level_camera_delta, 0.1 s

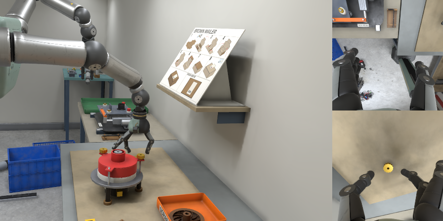R -83 512 1347, 1 100 -1, -100 1 3, 62, tips 0 -41 145, 23 102 129, 0 39 146, -23 103 129. L -376 259 1629, 0 100 0, 24 0 -97, 126, tips 0 76 145, 23 -74 147, 0 -74 147, -23 -74 147. Base. Camera 572, 2 23 97, 100 -8 0

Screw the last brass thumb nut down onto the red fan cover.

R498518499500502500482t500510500i500500500m500490500r500500500 L500500500500500500500 B500500500
